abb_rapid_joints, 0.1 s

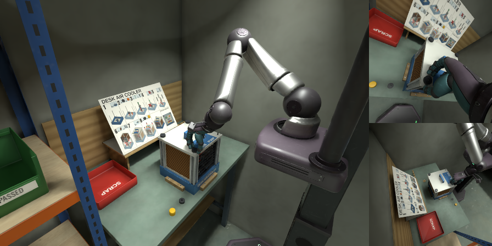R joints 14 59 67 132 71 -78 -42, 382 179 253, 0 0 -100, 95 -30 0, 35, tips 15 22 125, 23 71 125, 6 72 125, -10 40 66, -21 40 59. Torso joints 922. Base. Camera -18 760 735, 55 -70 -46, -78 -62 1
MoveAbsJ [13.7,58.6,66.8,131.7,71.3,-78.4,-42.1], vmax, fine, tool0;
g_MoveTo 35.3;
Set_thumb [15.1,21.5,124.5];
Set_index [23.4,71.4,125.5];
Set_middle [5.8,72.3,125.4];
Set_ring [-9.8,40.2,66.0];
Set_little [-21.1,39.6,59.3];
Set_torso [922.0];
Set_base [0.0,0.0,0.0];

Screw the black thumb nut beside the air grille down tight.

MoveAbsJ [13.7,58.6,66.7,131.6,71.2,-78.5,-41.9], vmax, fine, tool0;
g_MoveTo 30.9;
Set_thumb [15.1,25.0,124.5];
Set_index [23.4,68.4,125.5];
Set_middle [5.8,69.3,125.4];
Set_ring [-9.8,40.4,65.8];
Set_little [-21.6,39.5,58.7];
